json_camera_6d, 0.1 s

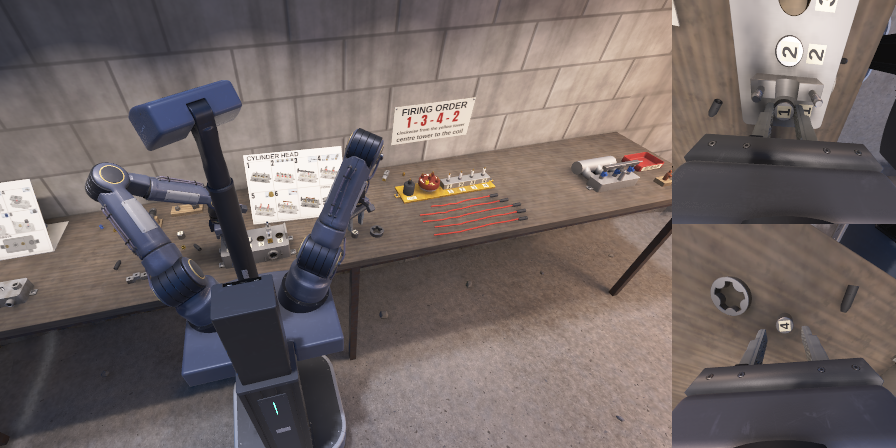R 80 4 1428, 2 74 68, -73 47 -49, 50. L -417 70 1343, 2 74 68, 23 66 -72, 29. Base. Camera 1037, -2 -73 -68
{"right": {"position": [0.080, 0.004, 1.428], "rotation": [0.680, 0.483, -0.551, -0.733, 0.473, -0.489], "gripper": 0.050}, "left": {"position": [-0.417, 0.070, 1.343], "rotation": [0.972, -0.171, 0.159, 0.233, 0.656, -0.718], "gripper": 0.029}, "base": [0.000, 0.000, 0.000]}

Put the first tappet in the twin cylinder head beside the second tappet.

{"right": {"position": [0.080, 0.004, 1.428], "rotation": [0.680, 0.483, -0.551, -0.733, 0.473, -0.489], "gripper": 0.050}, "left": {"position": [-0.418, 0.070, 1.343], "rotation": [0.972, -0.171, 0.159, 0.233, 0.656, -0.718], "gripper": 0.040}, "base": [0.000, 0.000, 0.000]}
